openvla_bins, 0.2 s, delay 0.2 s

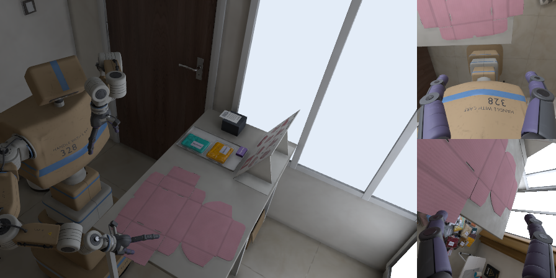R -249 405 1296, 62 26 74, 73 -54 -43, 126, tips 0 -74 146, 0 74 147. L -404 4 1310, -10 74 67, -47 56 -69, 126, tips 0 75 146, 0 -74 147. Base. Camera 1297, 10 -74 -66

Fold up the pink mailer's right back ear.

143 120 129 114 124 125 255 128 128 128 128 128 128 128 128 128 128 128 128 255 128 128 128 128 128 128 128 128 128
